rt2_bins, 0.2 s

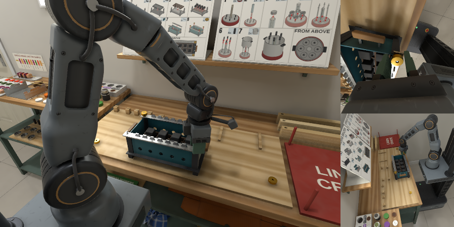R 348 -201 147, 0 0 -100, -91 -42 0, 33. Base. Camera -120 -298 560, 79 32 -52, 36 -93 -3

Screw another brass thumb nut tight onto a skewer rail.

0 128 128 128 128 128 213 165 128 128 128
